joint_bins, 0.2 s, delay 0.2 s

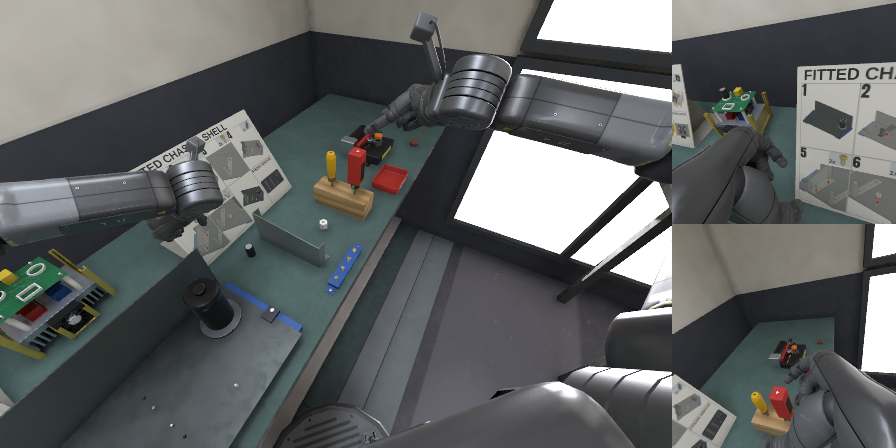R joints 108 65 -97 118 -129 61 -53, 537 -256 383, 55 54 -64, 70 -71 0, 47, tips 15 4 125, 15 89 125, 6 44 74, -10 40 66, -21 39 60. L joints 98 28 -111 95 -123 94 -21, 550 186 193, 41 -7 -91, -17 -99 0, 27, tips 15 -18 125, 15 -76 126, 7 -43 74, -10 -41 66, -22 -39 59. Torso joints 386. Base. Head -16 47. Camera 59 -30 631, 66 -18 -73, -27 -96 -1

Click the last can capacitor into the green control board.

128 128 128 128 128 128 128 125 128 128 128 128 128 128 128 128 128 128 128 128 128 128 128 118 112 126 114 123 122 129 71 128 128 128 128 128 128 128 128 128 128 128 128 128 128 128 128 128 128 128 128 128
